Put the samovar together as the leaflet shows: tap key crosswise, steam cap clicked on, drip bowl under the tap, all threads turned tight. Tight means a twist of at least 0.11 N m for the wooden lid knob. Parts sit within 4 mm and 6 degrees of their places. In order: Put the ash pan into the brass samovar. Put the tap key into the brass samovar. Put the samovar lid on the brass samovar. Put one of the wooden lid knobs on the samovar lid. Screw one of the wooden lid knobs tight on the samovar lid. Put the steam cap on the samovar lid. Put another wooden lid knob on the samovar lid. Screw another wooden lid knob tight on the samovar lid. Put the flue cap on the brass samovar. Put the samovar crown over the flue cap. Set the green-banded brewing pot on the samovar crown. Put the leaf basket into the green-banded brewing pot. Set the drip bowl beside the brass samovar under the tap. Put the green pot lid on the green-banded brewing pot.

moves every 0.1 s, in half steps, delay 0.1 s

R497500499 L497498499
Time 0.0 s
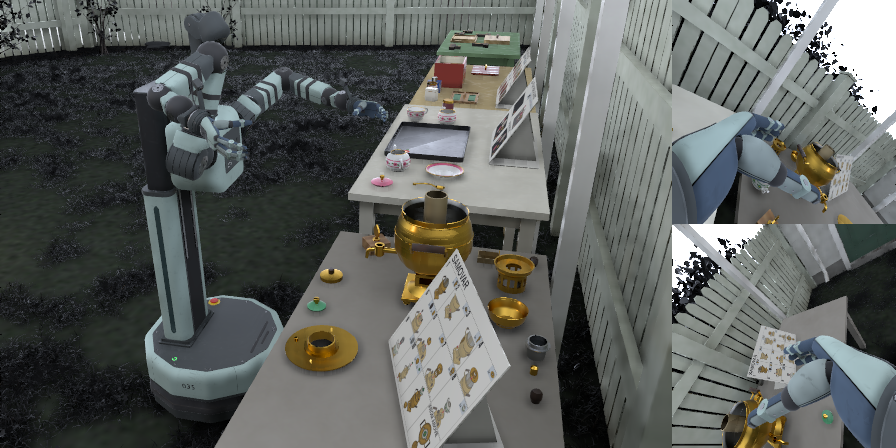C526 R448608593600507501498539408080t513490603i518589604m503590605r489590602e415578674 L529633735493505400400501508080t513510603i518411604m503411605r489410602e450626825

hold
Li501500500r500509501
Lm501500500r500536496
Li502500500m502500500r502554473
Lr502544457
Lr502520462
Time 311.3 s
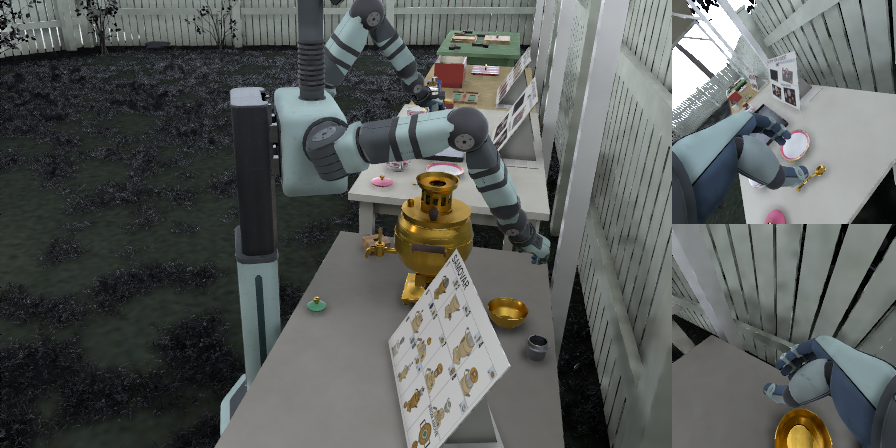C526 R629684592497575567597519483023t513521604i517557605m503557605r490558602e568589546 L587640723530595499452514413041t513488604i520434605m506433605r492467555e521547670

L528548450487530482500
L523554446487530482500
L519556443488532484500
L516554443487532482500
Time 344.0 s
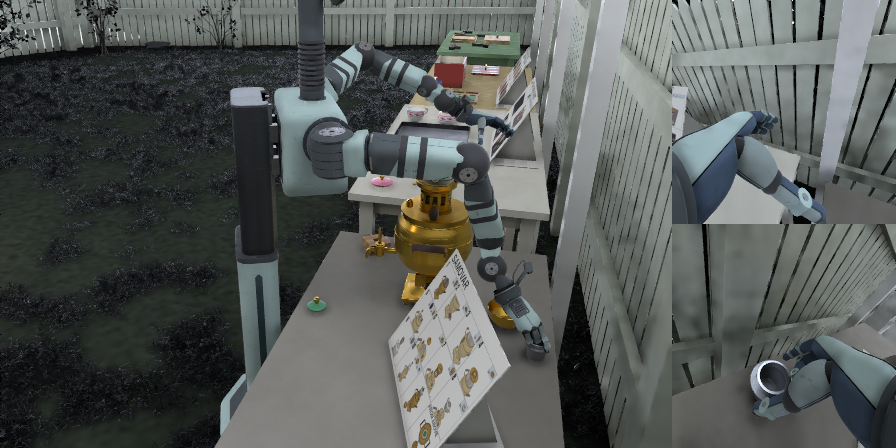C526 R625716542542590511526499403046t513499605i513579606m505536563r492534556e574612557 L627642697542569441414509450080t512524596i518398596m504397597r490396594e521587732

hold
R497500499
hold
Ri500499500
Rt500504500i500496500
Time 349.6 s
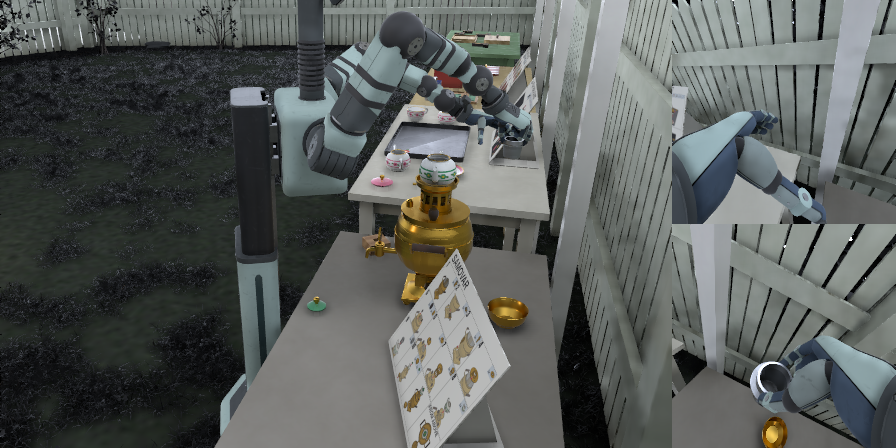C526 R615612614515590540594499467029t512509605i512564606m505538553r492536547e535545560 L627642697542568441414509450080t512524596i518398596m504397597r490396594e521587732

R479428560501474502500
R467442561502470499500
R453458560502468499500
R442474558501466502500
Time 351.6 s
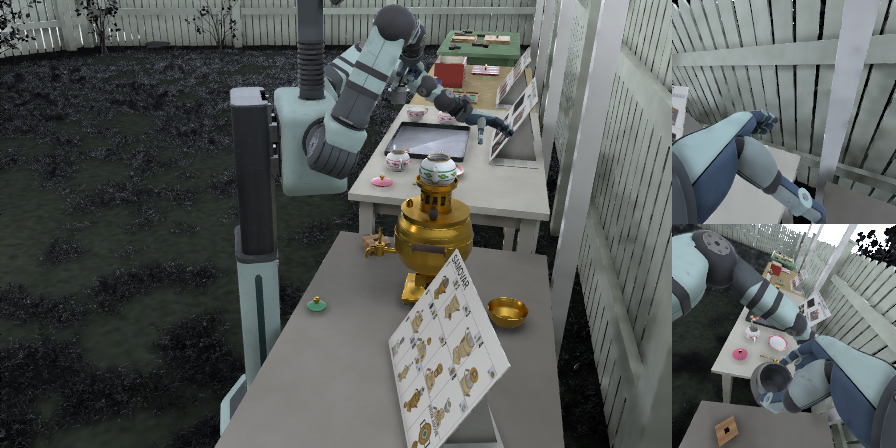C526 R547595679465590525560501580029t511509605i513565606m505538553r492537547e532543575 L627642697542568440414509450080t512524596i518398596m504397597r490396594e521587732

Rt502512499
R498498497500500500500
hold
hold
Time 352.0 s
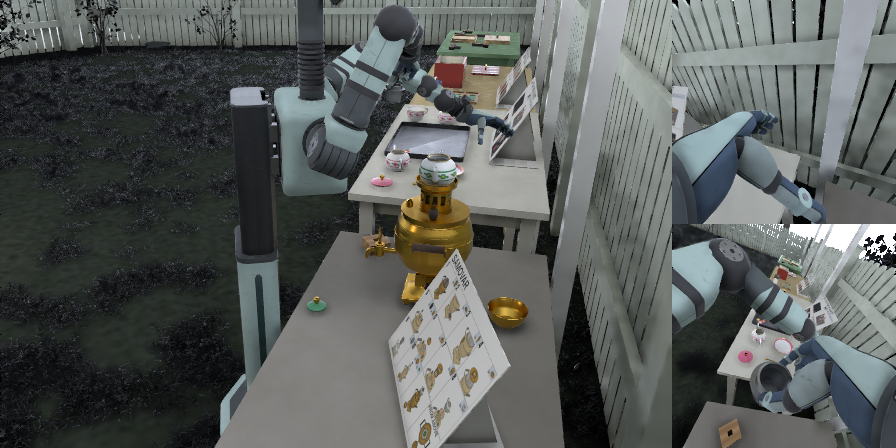C526 R545595680464590524557501582029t513509605i513564606m505538553r492537547e533544577 L627642697542569441414509450080t512524596i518398596m504397597r490396594e521587732

B500500495
B500501485
B500501474
B500502464
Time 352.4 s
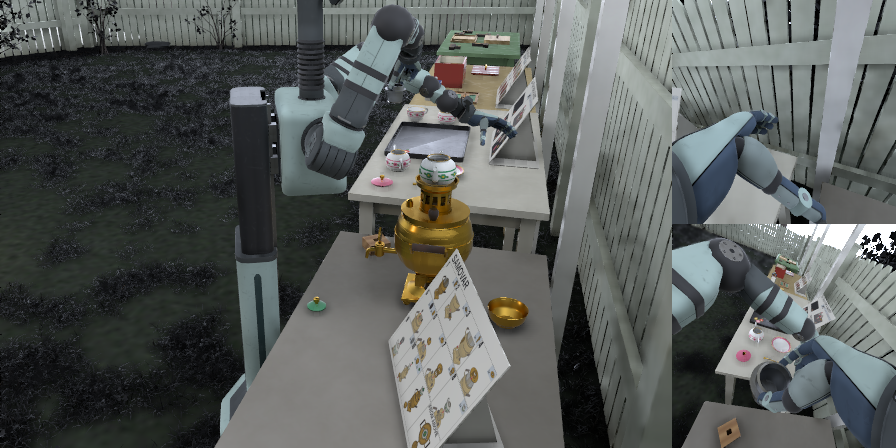C526 R547595678465590525560501580029t513509605i513564606m505538553r492537547e532544576 L629642693540568439413509452080t512524596i518398596m504397597r490396594e523587731

B500502454
B500502445
B501503438
B501503432
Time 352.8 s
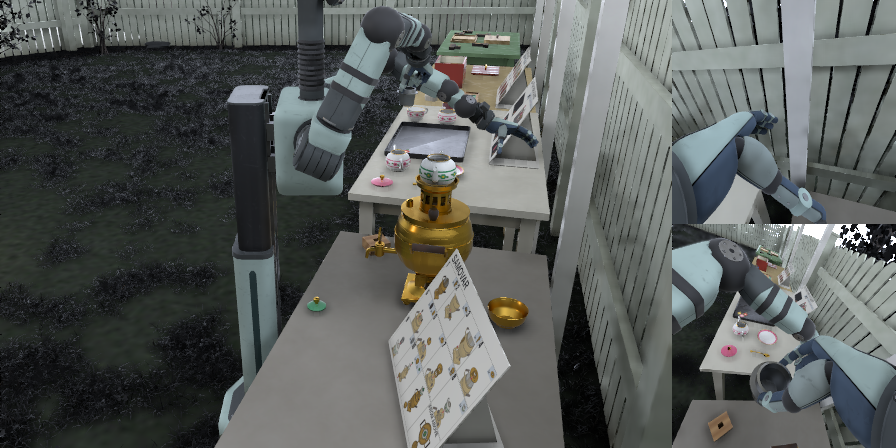C526 R555595668469590530571501571029t513509605i513564606m505538553r492537547e526544570 L638642670531568434407509466080t512524596i518398596m504397597r490396594e538587724

B500503427
B500503423
B500504421
B500504420
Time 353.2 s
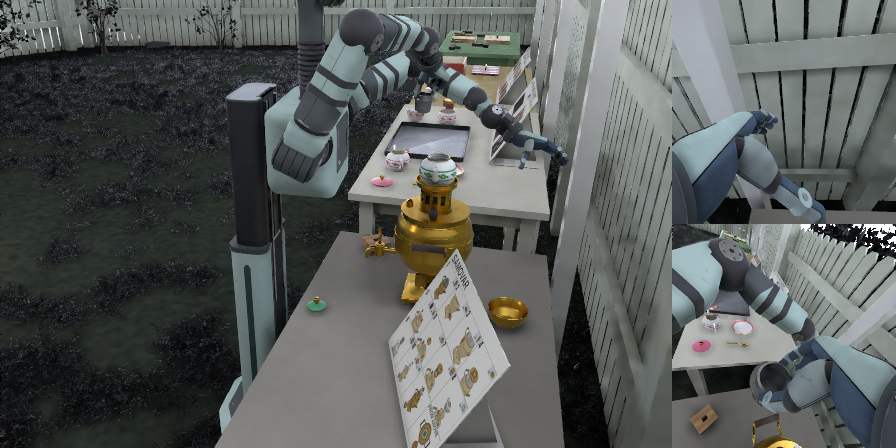C526 R564595650476590536585501553029t513509605i513564606m505538553r492537547e514544561 L646642634516568429401509487080t512524596i518398596m504397597r490396594e559587709

B500504421
B501503424
B501503428
B500503433
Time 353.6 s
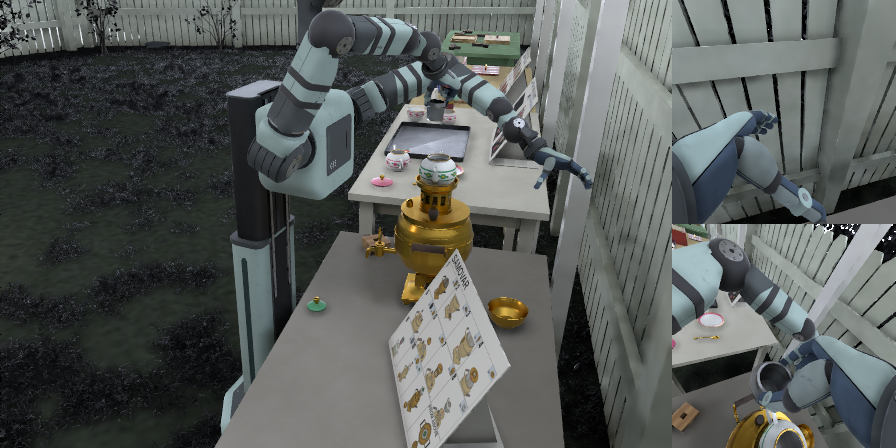C526 R569595627486590541596501529029t513509605i513564606m505538553r492537547e496544554 L644642590497569427401509513080t512524596i518398596m504397597r490396594e582587683

B500503440
B500502447
B500502456
B500502466
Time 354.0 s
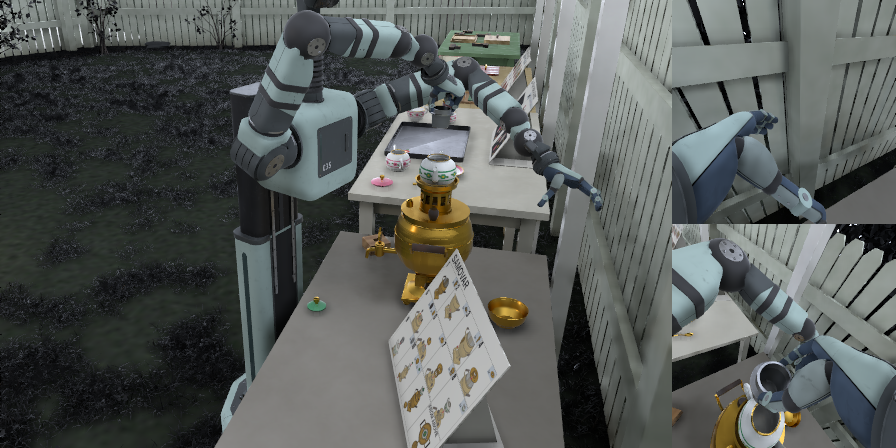C526 R570595614493590543599501515029t513509605i513564606m505538553r492537547e488544552 L638642566486569429404509528080t512524596i518398596m504397597r490396594e590587669

B500501476
B500500486
hold
hold
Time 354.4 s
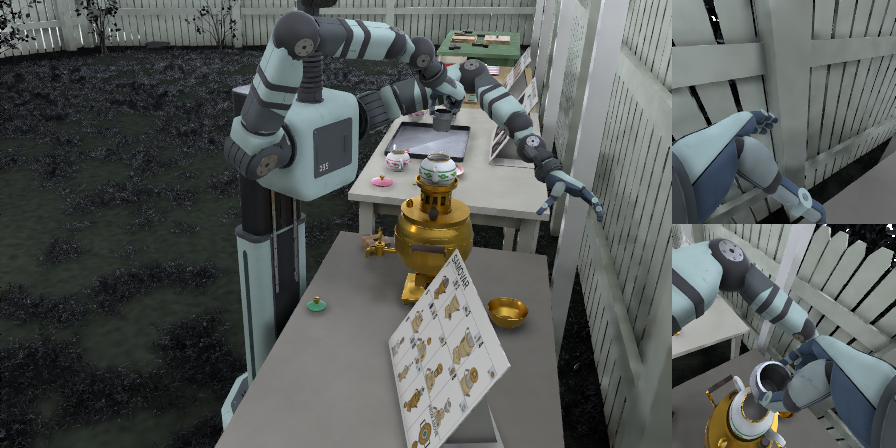C526 R569595608495590543600501509029t513509605i513564606m505538553r492537547e482544552 L635642557481569430406509534080t512524596i518398596m504397597r490396594e593587660

hold
hold
hold
hold
R494512501
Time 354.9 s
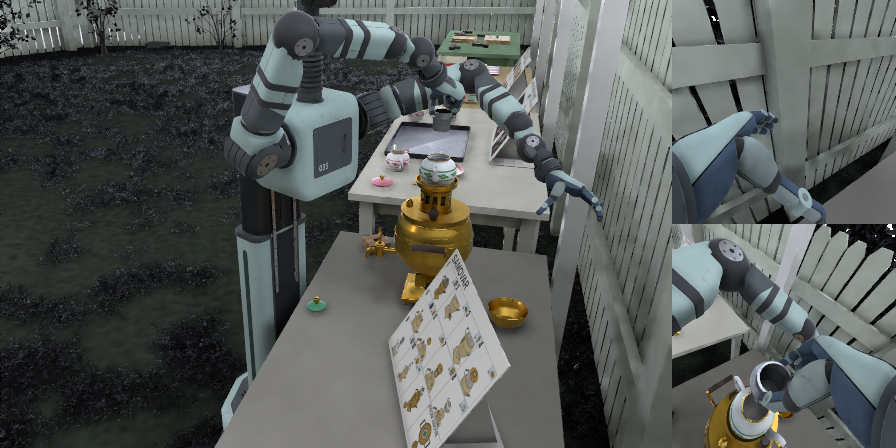C526 R569595608495590543600501509029t513509605i513564606m505538553r492537547e482544552 L635642557481568430406509534080t512524596i518398596m504397597r490396594e593587660

R492530503
R492550503
R494560501500498500500
R497556502
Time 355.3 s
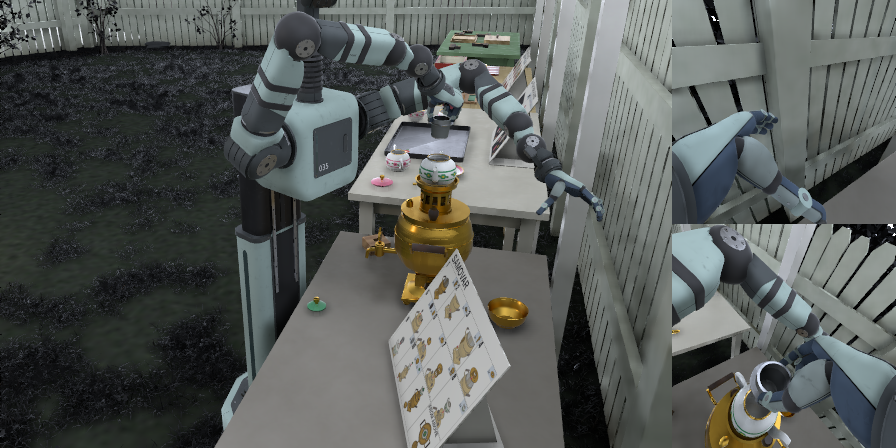C526 R569603609495590543600501509029t513509605i513564606m505538553r492537547e485545551 L635642557481568430406509534080t512524596i518398596m504397597r490396594e593587660

R497542499
R496522500
hold
hold
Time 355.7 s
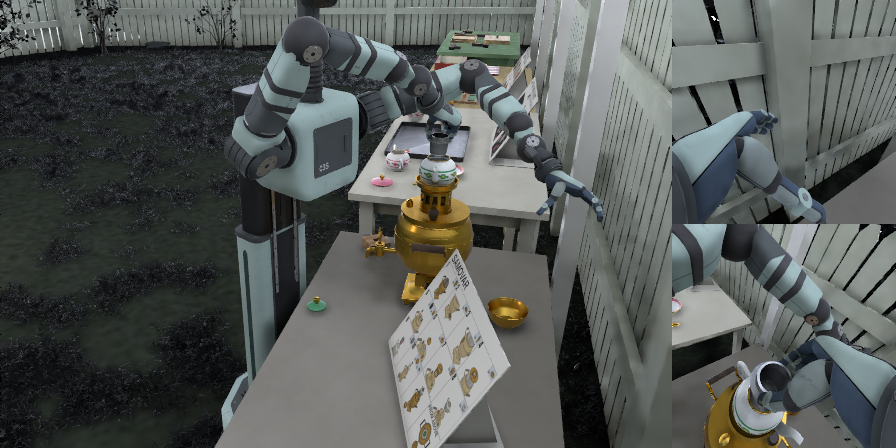C526 R569611609495590543600501510029t513509605i513564606m505538553r492537547e487546551 L635642557481568430406509534080t512524596i518398596m504397597r490396594e593587660

hold
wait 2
R496498498
hold
hold
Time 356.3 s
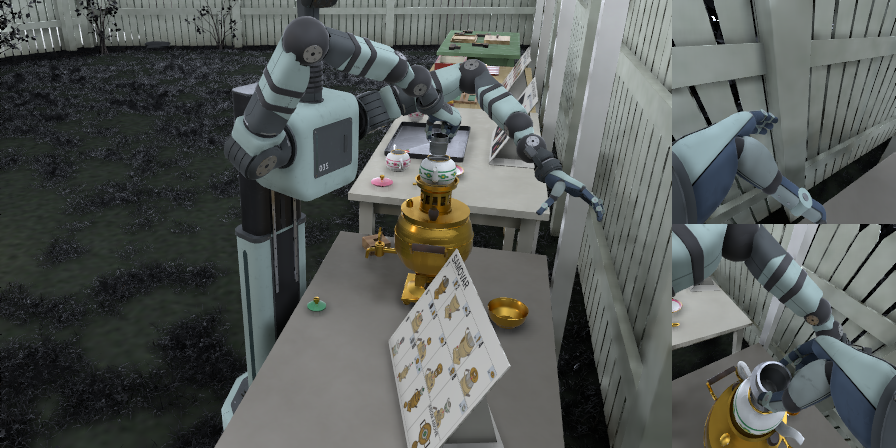C526 R569611609495590543600501510029t513509605i513564606m505538553r492537547e487546551 L635642557481568430406509534080t512524596i518398596m504397597r490396594e593587660

hold
R499502498500502496500
R501508497497502492500
R498522497
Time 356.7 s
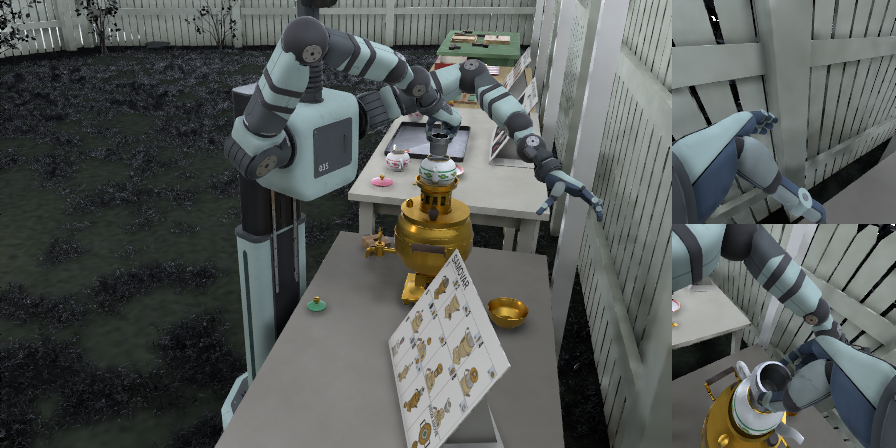C526 R569612609497591542600499509029t513509605i513564606m505538553r492537547e487546551 L635642557481568430406509534080t512524596i518398596m504397597r490396594e593587660

R497534499
R496538500
R497534499
R496524500
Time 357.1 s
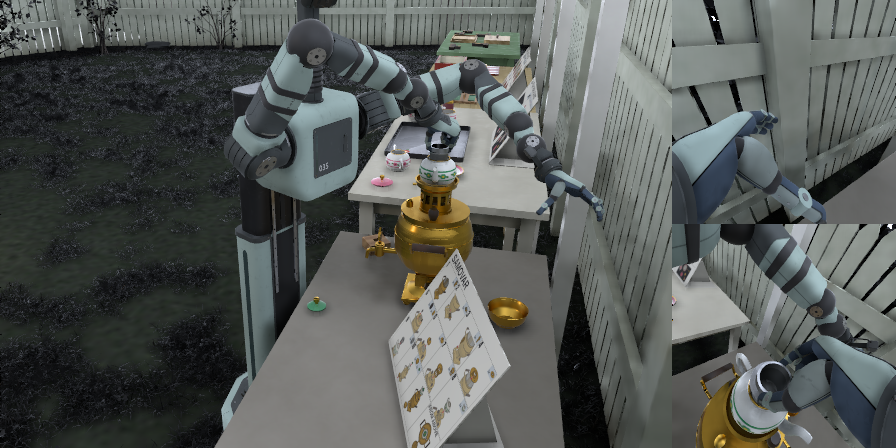C526 R569619608498591542600498509029t513509605i513564606m505538553r492537547e489547551 L635642557481568430406509534080t512524596i518398596m504397597r490396594e593587660

R496516500
R496510500
R496506500
R497502499
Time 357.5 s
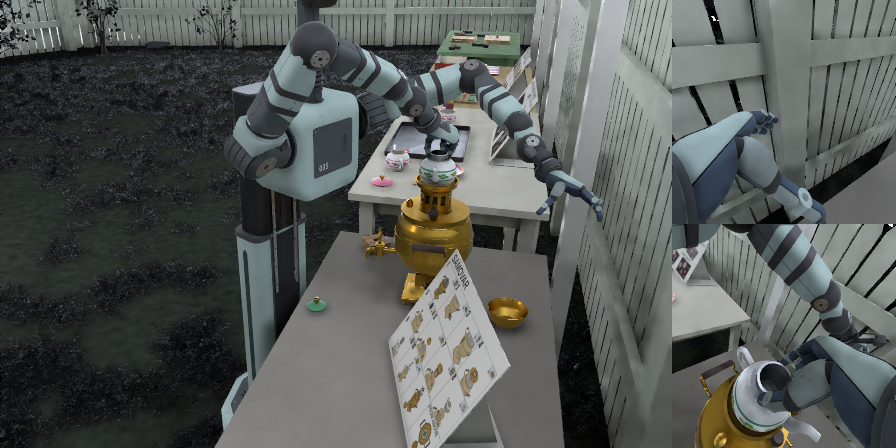C526 R569622609498591542600498509029t513509605i513564606m505538553r492537547e491549551 L635642557481568430406509534080t512524596i518398596m504397597r490396594e593587660

hold
R497500499
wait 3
Rt500506500i500494499
Rt499500500i499500500
Rt500499500i500501500
hold
Rt500499500i500502500
Rt500499500i500502500
Rt500495500i500506500
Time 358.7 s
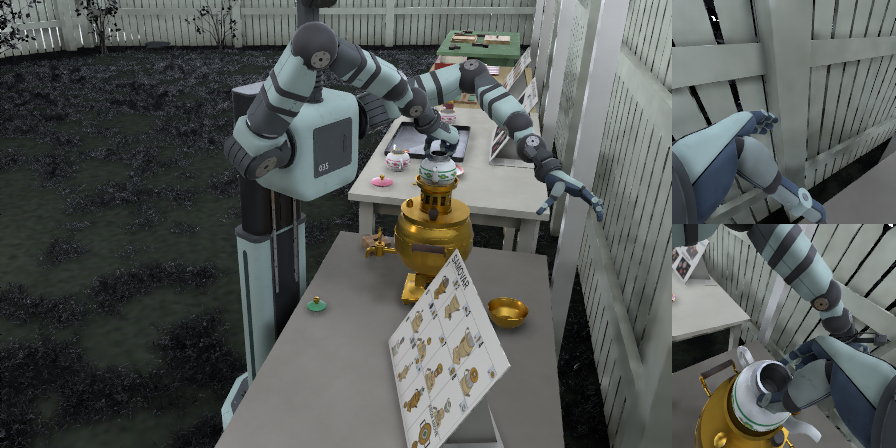C526 R569623608498591542600498509032t513507605i513566606m505538553r492537547e492549551 L635642557481568430406509534080t512524596i518398596m504397597r490396594e593587660

Rt500491499i500513499m500499504r500499504
Rt500490499i500513499m500500505
Rt500495500i500507500m500500505r500499504
Rt500499500i500501500m500500505r500499504
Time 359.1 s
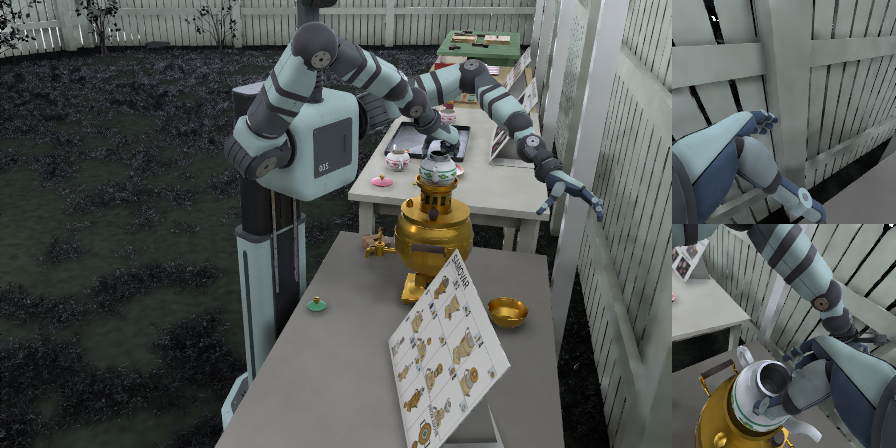C526 R569623608498591542600498509046t513499604i513578605m505537557r492536550e492549551 L635642557481568430406509534080t512524596i518398596m504397597r490396594e593587660

Rt500503500i500498500m500499504r500499504
Rr500499504
Rm500500502
Rt500501500
Lt500499500i499500501
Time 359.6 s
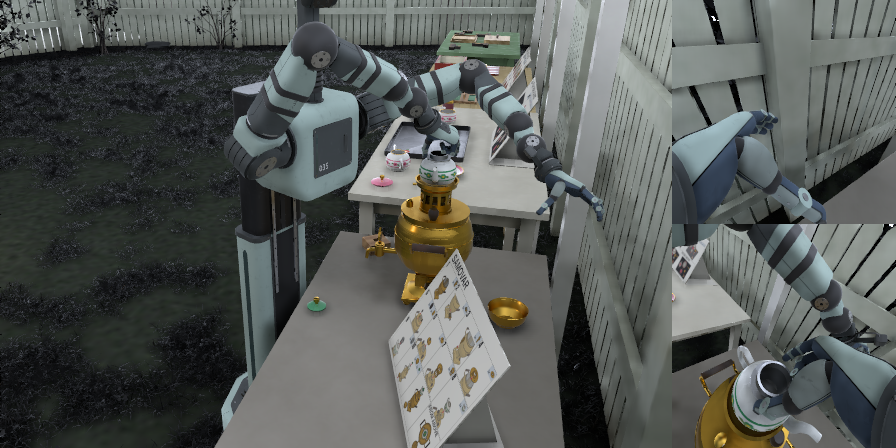C526 R569623608498591542600498509043t513501604i513577605m505536562r492534555e492549551 L635642557481568430406509534080t512524596i518398596m504397597r490396594e593587660

Lt500497502i499503503m500502502r500501500
Lt501492505i500508506m500507505r500504503
Lt502489506i500512507m500511507r500508505
Lt502489505i500511505m500511506r500508506
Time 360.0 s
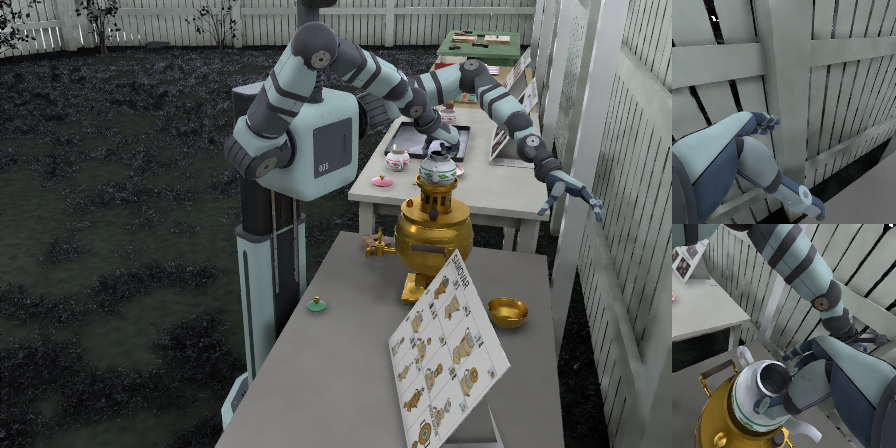C526 R569623608498591542600498509043t513501604i513577605m505537562r492534556e492549551 L635642557481568430406509534080t513520599i518402600m504401600r490399595e593587660

Li500507503r500508505
Lr500507504
Lt500499501r500505502
Lt498500500
